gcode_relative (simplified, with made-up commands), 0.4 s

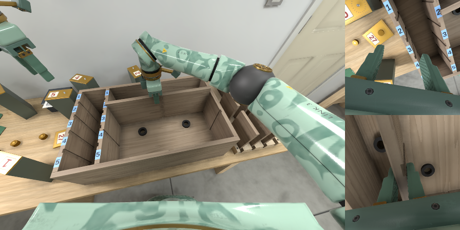R 513 69 156, 0 -1 -100, -98 -20 0, 15. L 454 378 329, 0 -1 -100, -47 -88 1, 58. Base. Head 0 54. Camera 152 0 546, 58 0 -81, 0 -100 0

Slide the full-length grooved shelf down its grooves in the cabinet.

T1 G91 G1 X0.0 Y0.2 Z-16.5 A0.0 B0.0 C0.0 S0.5
